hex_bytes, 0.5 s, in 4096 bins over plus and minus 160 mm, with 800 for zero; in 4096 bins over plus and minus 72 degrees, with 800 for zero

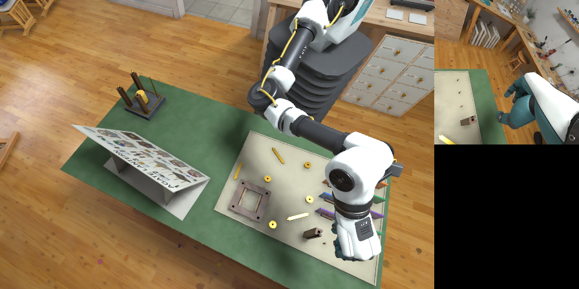R 276 562 35, -2 100 -5, 35 -4 -94, 20, tips 15 22 125, 15 71 126, 6 43 74, -10 40 66, -21 39 60. Base. Camera 823, -3 88 47, 100 4 0

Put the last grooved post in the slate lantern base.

89C6D6A9383B819B9FC7F800800800800800800800800800800800800800800800800800800
